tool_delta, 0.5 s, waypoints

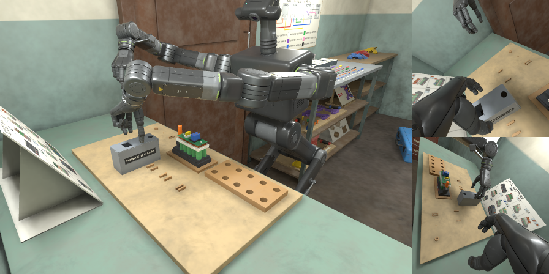R -308 258 1023, 0 100 0, -4 0 -100, 65, tips 15 7 124, 24 87 125, 6 87 126, -10 40 66, -21 39 60. L -229 340 734, 0 100 1, 68 0 -74, 71, tips 15 -3 124, 24 -90 126, 6 -90 125, -10 -40 66, -22 -39 59. Base. Camera 468, 0 43 90, 100 1 0

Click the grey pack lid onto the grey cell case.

Rt500500500i500500500m500500500r500500500l499500500 L499496540500500500501t500500500i500500500m500500500r501500500l500500500 B500500500
